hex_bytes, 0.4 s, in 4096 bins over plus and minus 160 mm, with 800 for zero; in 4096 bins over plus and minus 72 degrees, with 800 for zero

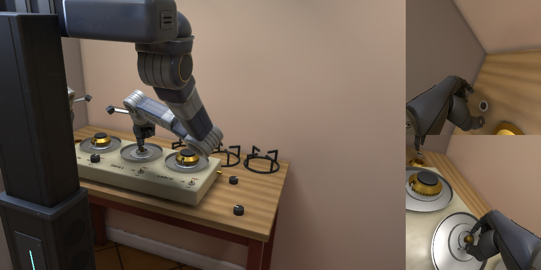R -231 517 1169, 0 100 -1, 3 1 100, 13, tips 15 27 124, 15 67 126, 7 44 71, -10 41 65, -22 40 58. L -631 570 1450, 0 100 0, 49 0 -87, 39, tips 15 -9 124, 15 -84 126, 6 -44 74, -10 -40 66, -22 -40 59. Base. Camera 637, 1 37 93, 100 -3 0

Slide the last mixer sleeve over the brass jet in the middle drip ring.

8017F78017FF7F433DDBE80080080080080080080B7FF80C80080080080B7F37FE800800800800800800974800800800800800800800800800800800800800800800800800800
